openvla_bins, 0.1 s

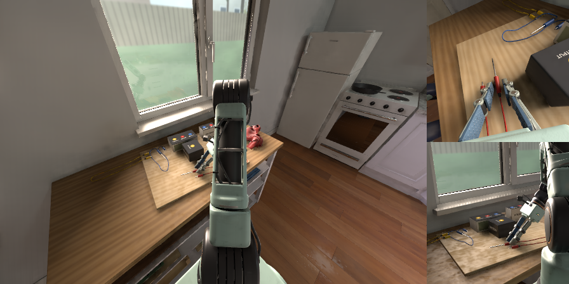R -79 144 794, -62 73 29, -35 -58 73, 26. Base. Camera 639, 0 -79 -62

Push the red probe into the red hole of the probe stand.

129 128 128 128 128 128 1 128 128 128
